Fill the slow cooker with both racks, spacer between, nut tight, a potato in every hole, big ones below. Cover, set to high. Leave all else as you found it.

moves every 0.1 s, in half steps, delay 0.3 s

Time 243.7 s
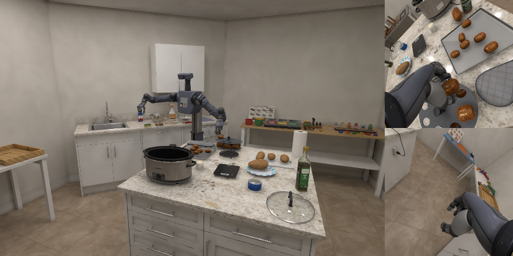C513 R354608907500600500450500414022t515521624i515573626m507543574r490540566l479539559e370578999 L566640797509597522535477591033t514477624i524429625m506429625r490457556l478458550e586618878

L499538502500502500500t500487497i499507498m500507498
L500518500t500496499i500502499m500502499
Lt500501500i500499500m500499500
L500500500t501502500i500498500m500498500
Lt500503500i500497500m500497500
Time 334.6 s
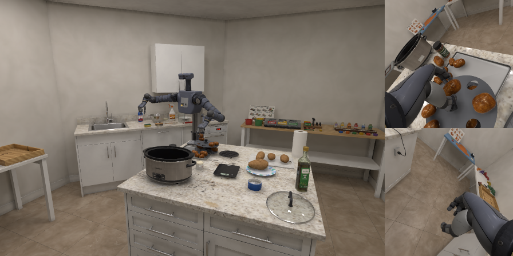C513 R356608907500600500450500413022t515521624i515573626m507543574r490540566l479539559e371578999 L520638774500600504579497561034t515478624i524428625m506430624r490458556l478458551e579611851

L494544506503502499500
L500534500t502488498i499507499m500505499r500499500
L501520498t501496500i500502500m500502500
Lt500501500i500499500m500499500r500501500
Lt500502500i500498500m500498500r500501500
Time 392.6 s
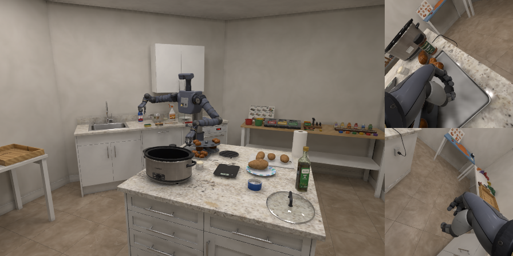C513 R356608907500600500450500413022t515521624i515573626m507543574r490540566l479539559e371578999 L492668788500600500558499582017t515471624i523443624m506434626r490457556l478458550e572620854

hold
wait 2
L502504501
L502508501
L500510500
L500508500
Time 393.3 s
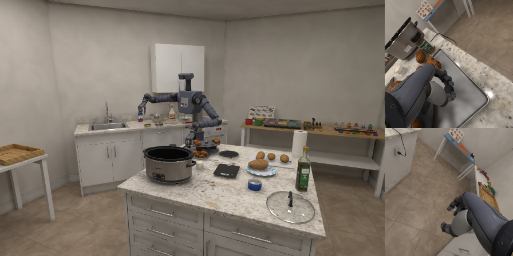C513 R356608907500600500450500413022t515521624i515573626m507543574r490540566l479539559e371578999 L492671788500600500558500582017t515471624i523443624m506434626r490457556l478458550e572622855

L500508500
L500510500
L500510500
L499508502
hold
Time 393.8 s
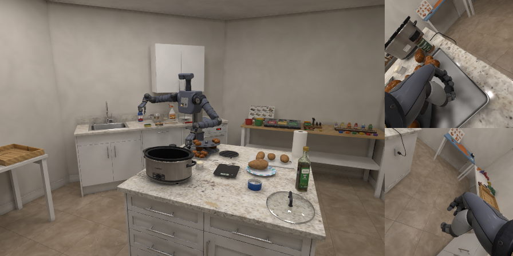C513 R356608907500600500450500413022t515521624i515573626m507543574r490540566l479539559e371578999 L492673788500600500558500582017t515471624i523443624m506434626r490457556l478458550e571622855

L500500500
hold
hold
L502500501
hold
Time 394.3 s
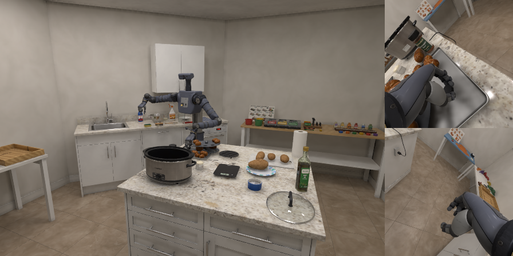C513 R356608907500600500450500413022t515521624i515573626m507543574r490540566l479539559e371578999 L492674788500600500558500582017t515471624i523443623m506434626r490457556l478458550e571623855

hold
Lt501492499i500501500m500507498
Lt499500500i500501500m500501500
Lt500501500i500498500m500498500
Lt500502500i500497500m500497500
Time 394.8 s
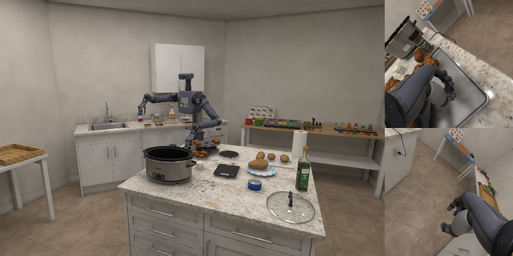C513 R356608907500600500450500413022t515521624i515573626m507543574r490540566l479539559e371578999 L492674788500600500558500582017t515471624i523443623m506434626r490457556l478458550e571623855

Lt500503500i500495500m500496500
Lt500507500i500490501m500494500r500501502l500501501
Lt500505500i500490501m500496499r500502506l500502505
Li500491501r500502506l500501504
Lr500503504l501502504
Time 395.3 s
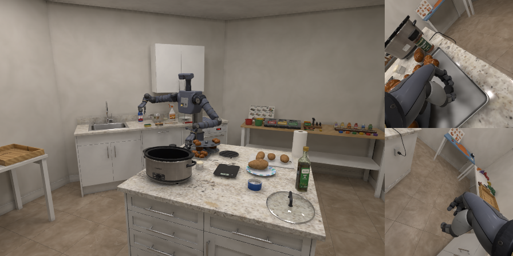C513 R356608907500600500450500413022t515521624i515573626m507543574r490540566l479539559e371578999 L492674788500600500558500582023t515474625i523440624m506431626r490457556l478458550e571623855

Li500497501r500500504l501501504
L500492500r500500504l501501504
L500476500
L500458500t501500500r500500502l500500502
L500442500
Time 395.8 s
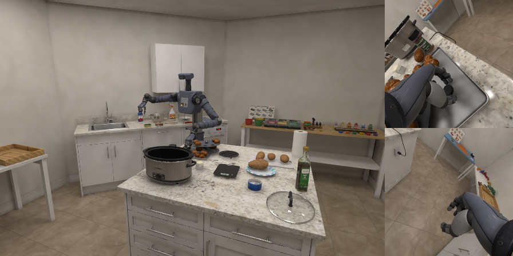C513 R356608907500600500450500413022t515521624i515573626m507543574r490540566l479539559e371578999 L492674788500600500558500582035t514479624i523429625m506427625r490461562l479461556e571623855

L500442500
L500456500
L500472500
L500488500
hold
